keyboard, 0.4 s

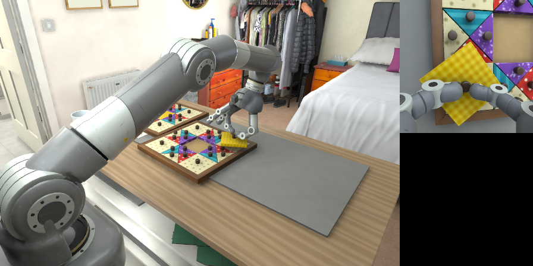R 124 456 913, -33 94 -9, -66 -16 74, 8, tips 0 -17 158, 30 109 169, 0 14 160, -30 106 170. Base. Camera 533, 0 44 90, 100 1 0

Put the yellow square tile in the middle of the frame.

> a63 w10 q27 x8
